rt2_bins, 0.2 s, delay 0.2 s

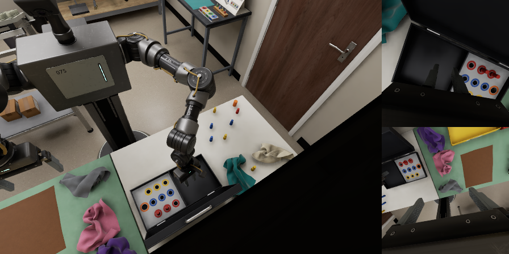R 547 -176 1303, 0 0 -100, 0 -100 0, 110. L 644 257 951, 25 6 -96, 24 -97 0, 32. Base. Camera 880 98 1835, -47 28 -84, 45 89 5

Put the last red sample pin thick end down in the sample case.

0 128 128 128 128 128 128 0 116 161 129 128 128 138 181 128 128 128
